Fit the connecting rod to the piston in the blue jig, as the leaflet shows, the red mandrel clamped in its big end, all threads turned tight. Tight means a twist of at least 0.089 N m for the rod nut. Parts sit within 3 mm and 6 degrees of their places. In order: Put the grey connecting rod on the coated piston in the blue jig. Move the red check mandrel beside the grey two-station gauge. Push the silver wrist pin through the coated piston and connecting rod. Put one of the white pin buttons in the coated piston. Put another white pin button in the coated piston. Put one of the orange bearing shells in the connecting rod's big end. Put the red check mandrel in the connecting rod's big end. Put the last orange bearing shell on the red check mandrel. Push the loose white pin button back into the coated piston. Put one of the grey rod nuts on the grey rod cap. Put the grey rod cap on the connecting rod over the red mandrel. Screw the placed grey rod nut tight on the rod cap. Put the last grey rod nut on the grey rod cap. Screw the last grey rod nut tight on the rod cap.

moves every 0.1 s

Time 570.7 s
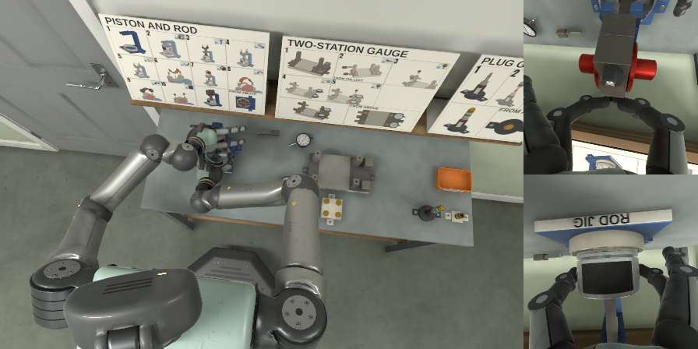C574 R463816353512550586401502513077t500448645i523578645m500543645r477577645e530735299 L466774363530570565406510532008t500517629i523399630m500491631r477399631e380758291

Rt500514500 L497500500499536500500i500506505m500507497r500506505
L498499501500535499500t500495498i500505504m500508496r500506505
L499500502500536499500i500506505m500509495r500506505
Rt500515499 L500500502500533500500t500494497i500507505m500510495
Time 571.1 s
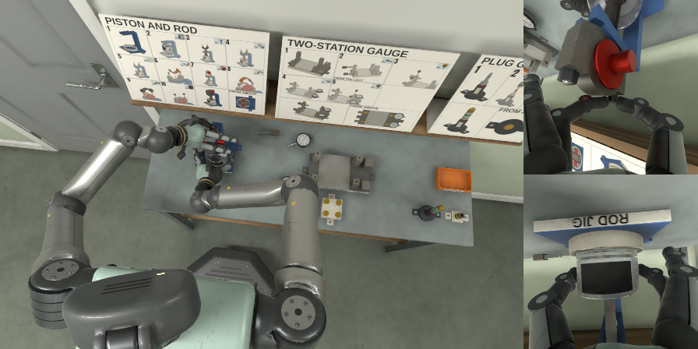C574 R463816353512550586401502513077t500448645i523578645m500543645r477577645e530735299 L466774363556570545430511570008t500516629i523404635m500490631r477405636e367750293

L500499501500520500500i500505504r500502502
Lt500493496m500511494r500502501
Rt500514500 Li500503502m500512494r500502501
L501499500500500500500i500501501
